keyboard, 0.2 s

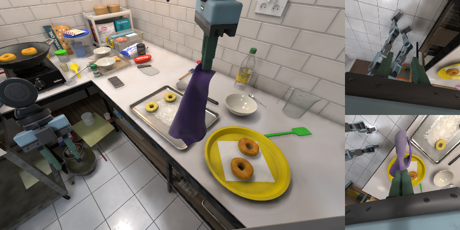R 79 160 333, 1 100 0, -13 0 99, 2. L -308 403 222, 32 88 -35, 73 0 68, 41. Base. Head -6 45. Camera 1393, 0 70 71, 100 0 0

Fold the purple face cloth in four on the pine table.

R> x1 B -3 -4 -0.5
